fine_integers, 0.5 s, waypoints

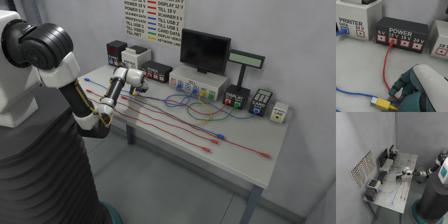R 532 -218 35, 19 46 -87, 92 -38 0, 15, tips 15 26 124, 15 69 125, 6 43 74, -10 41 66, -21 39 59. Base. Camera -501 -612 695, 79 15 -59, 21 -98 3
53202,-21791,3478,-23122,-15475,-6202,1508,1537,2581,12415,1532,6852,12520,587,4327,7404,-965,4066,6562,-2137,3893,5948,0,0,0

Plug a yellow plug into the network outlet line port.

54051,-20992,1278,-23202,-15436,-6229,828,1537,3081,12415,1532,6452,12520,575,4342,7431,-964,4066,6504,-2071,3905,5790,8,-5,2
